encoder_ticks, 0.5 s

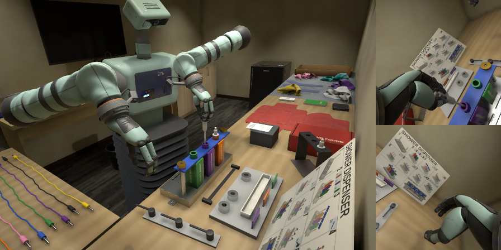R joints 62 76 -35 98 98 -88 57, 566 -333 282, 1 2 -100, 100 8 1, 42, tips 13 12 104, 20 67 105, 5 67 105. L joints 115 39 -86 120 101 -103 140, 424 -11 262, 3 2 -100, -100 0 -3, 5, tips 13 -31 104, 20 -47 105, 6 -50 105. Torso joints 254. Base. Camera 943 -502 544, -72 57 -40, 64 76 -6
2758,2908,1645,3167,3161,1048,2694,42,13,12,104,20,67,105,5,67,105,3351,2493,1072,3408,3197,880,3636,5,13,-31,104,20,-47,105,6,-50,105,254,0,0,2048

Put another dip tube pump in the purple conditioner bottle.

2758,2909,1645,3168,3161,1048,2695,42,13,11,104,20,67,105,5,67,105,3290,2457,1024,3417,3100,895,3681,0,14,-46,98,19,-40,102,5,-40,100,254,0,0,2048
